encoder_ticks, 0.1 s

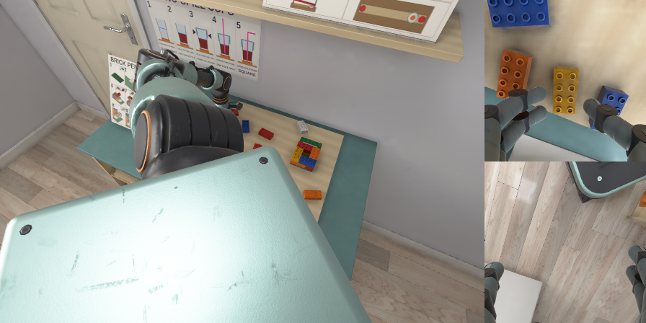R joints -27 19 100 17 -72 -67, 249 -332 743, 0 0 -100, 34 94 0, 126, tips 0 -75 146, 12 74 147, -12 74 147. L joints -31 71 56 94 -55 26, 221 736 868, 0 0 -100, -40 -92 0, 38, tips 0 28 145, 12 -27 146, -12 -27 147. Torso joints 837. Base. Head 71 55. Camera 75 69 1588, 19 53 -82, 94 -33 0
1738,2260,3181,2246,1230,1289,126,0,-75,146,12,74,147,-12,74,147,1699,2860,2680,3121,1427,2339,38,0,28,145,12,-27,146,-12,-27,147,837,0,0,2048,2853,2679

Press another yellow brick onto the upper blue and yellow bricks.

1738,2260,3182,2246,1229,1290,126,0,-75,146,12,74,147,-12,74,147,1731,2839,2662,3089,1414,2332,38,0,28,145,12,-27,146,-12,-27,147,837,0,0,2048,2853,2679
